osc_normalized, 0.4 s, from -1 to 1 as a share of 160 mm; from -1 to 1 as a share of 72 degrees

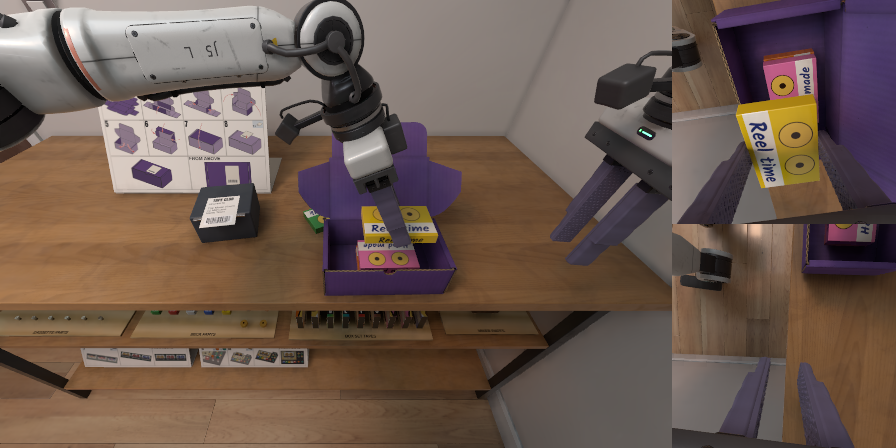R 417 -282 162, 0 0 -100, 100 0 0, 30. L 466 -56 141, 5 -40 -91, 99 11 1, 69. Base. Head 6 43. Camera 153 8 417, 73 7 -68, 10 -99 0

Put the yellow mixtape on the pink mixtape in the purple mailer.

[0.000, 0.000, 0.000, 0.000, 0.000, 0.000, 0.53, 0.086, 0.023, -0.268, 0.001, 0.003, 0.003, 0.08, 0.000, 0.000, 0.000, 0.000, 0.000]
